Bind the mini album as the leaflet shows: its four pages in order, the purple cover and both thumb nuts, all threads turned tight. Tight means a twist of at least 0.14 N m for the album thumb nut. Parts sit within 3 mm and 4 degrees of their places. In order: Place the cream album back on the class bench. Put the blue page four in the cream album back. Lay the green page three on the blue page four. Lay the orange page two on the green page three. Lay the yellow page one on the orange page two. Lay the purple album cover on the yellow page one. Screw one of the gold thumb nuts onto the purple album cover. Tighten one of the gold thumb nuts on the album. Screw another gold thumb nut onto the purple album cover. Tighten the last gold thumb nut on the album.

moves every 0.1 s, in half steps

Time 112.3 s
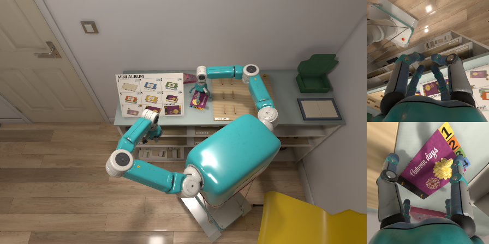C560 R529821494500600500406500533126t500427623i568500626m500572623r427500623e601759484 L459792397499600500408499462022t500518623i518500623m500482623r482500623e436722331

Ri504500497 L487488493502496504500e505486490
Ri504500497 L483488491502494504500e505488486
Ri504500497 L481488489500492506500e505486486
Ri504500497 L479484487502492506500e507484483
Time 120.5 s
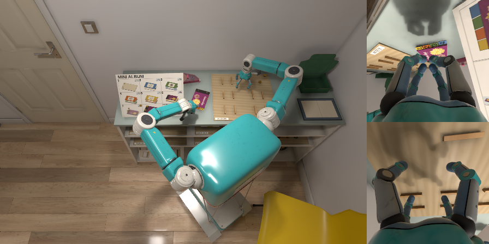C560 R605820519500600500422500437098t500443623i553500623m500555623r446500623e658747469 L518812462532580550408539497011t500513623i512500623m500488623r488500623e454741388

R609502532500458500500t500504500i496500500m500496500r505500500 L517508535506500498500
R605504532500460500500t500508500i494500500m500496500r505500500 L509504519504500498500
R598506529500462500500t500501500m500496500r505500500
R584504524500466500500t500508500i495500500m500495500r505500500
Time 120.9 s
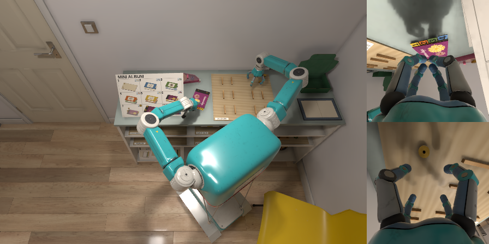C560 R628821526500600500444500417087t500451623i548500623m500551623r452500623e663746465 L521814469533578553409541498011t500513623i512500623m500488623r488500623e457745391

R557502516500476498500t500501500i496500500m500495500r505500500
R533500510500486498500t500502500m500495500
Rm500499500r501500500
Rt500504500i494500500m500495500r505500500
